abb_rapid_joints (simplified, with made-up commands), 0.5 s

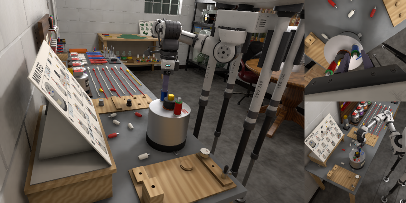R joints 72 98 -78 132 104 -94 101, 587 -28 223, 0 0 -100, -64 -77 0, 35. Torso joints 656. Base. Camera 1104 533 518, -57 -70 -43, -80 60 7
MoveAbsJ [71.6,98.0,-77.6,131.6,104.2,-93.7,101.3], v10, fine, tool0;
g_MoveTo 35.0;
Set_torso [656.5];
Set_base [0.0,0.0,0.0];

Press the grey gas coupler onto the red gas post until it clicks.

MoveAbsJ [72.3,99.4,-75.0,130.0,106.9,-95.2,99.6], v30, fine, tool0;
Set_torso [657.7];
Set_base [-0.1,0.1,0.0];
